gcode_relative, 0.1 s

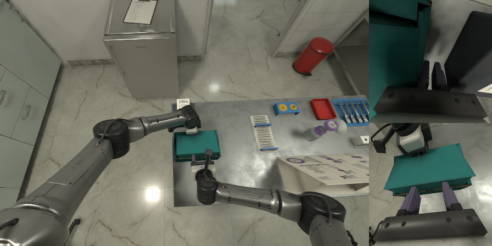R 383 -23 130, 73 21 -65, 28 -96 0, 50. L 540 42 46, 2 -13 -99, 96 28 -1, 10. Base. Head 13 66. Camera 218 13 869, 39 9 -91, 22 -98 0

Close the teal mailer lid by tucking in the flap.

T1 G91 G1 X1.2 Y0.1 Z4.5 A-0.8 B2.3 C0.0 S50.1
T2 G91 G1 X0.0 Y0.0 Z0.0 A0.0 B0.0 C0.0 S10.0
